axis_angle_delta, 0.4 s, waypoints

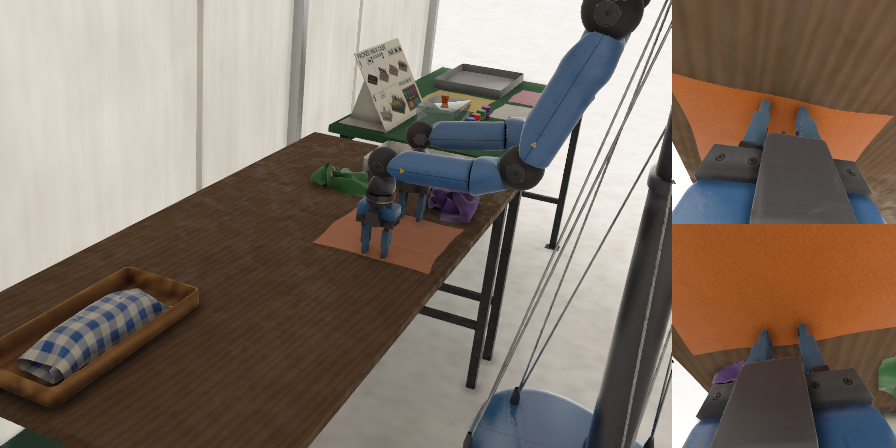R 506 -77 813, -1 0 -100, 100 -3 -1, 39. L 512 187 813, 0 0 -100, 100 -2 0, 39. Base. Camera -26 1868 1632, 33 -86 -40, -92 -39 7

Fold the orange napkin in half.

right position: -0.1 0.0 -0.2; rotation: -0.01 -1.00 0.05 0.2; gripper: 2.9
left position: 0.0 0.0 -0.2; rotation: 0.37 0.93 -0.01 0.4; gripper: 2.9
base: 0.0 0.0 0.0
